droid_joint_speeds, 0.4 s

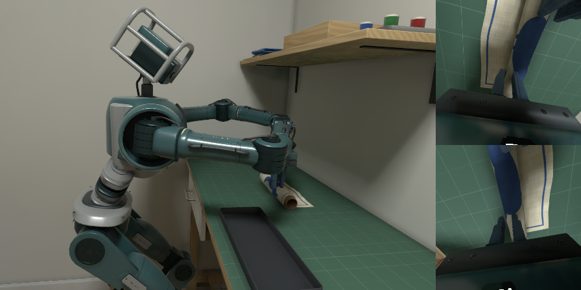R joints 85 22 -80 89 85 -97 -23, 483 -63 56, 1 1 -100, 100 -2 1, 16. L joints 97 18 -97 77 98 -85 -31, 520 53 56, 0 -2 -100, -100 1 -1, 16. Torso joints 252. Base. Camera 68 -1066 396, 18 96 -19, 98 -18 4

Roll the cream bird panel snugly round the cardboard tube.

[0.01, -0.04, 0.00, -0.11, -0.01, 0.00, -0.07, 0.86, 0.05, -0.01, 0.04, -0.04, 0.03, -0.07, -0.03, 0.85, 0.000, 0.000, 0.000, 0.000]
